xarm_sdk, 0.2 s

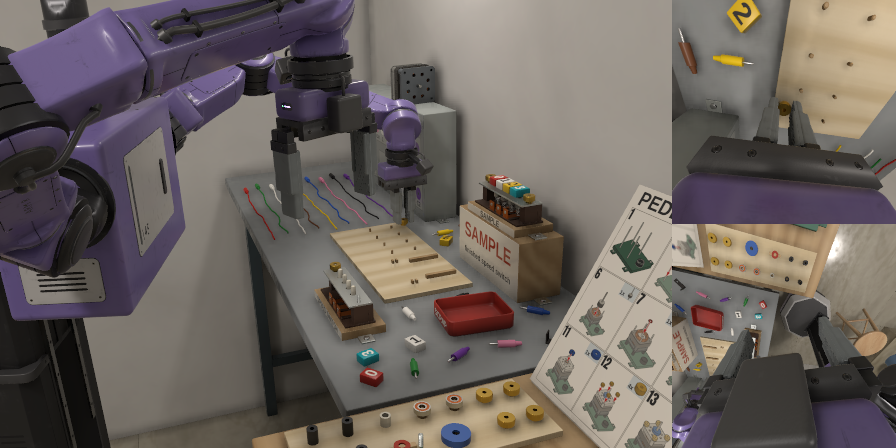R 410 -246 313, 1 0 -100, -76 -65 0, 94. L 539 415 41, 0 0 -100, -95 -30 0, 18. Base. Camera 441 -968 545, -3 94 -35, 100 1 -6
right.set_servo_cartesian([410.3, -246.0, 313.1, -179.9, -0.3, -49.7])
right.set_gripper_position(850)
left.set_servo_cartesian([539.0, 415.1, 41.0, -179.8, -0.1, -72.5])
left.set_gripper_position(165)
base.move(0.0, 0.0, 0.0)

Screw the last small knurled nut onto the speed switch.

right.set_servo_cartesian([410.0, -246.3, 313.1, -179.8, -0.3, -49.7])
left.set_servo_cartesian([532.7, 392.2, 89.2, -179.9, -0.1, -68.7])
left.set_gripper_position(88)
base.move(-0.1, 0.0, 0.0)
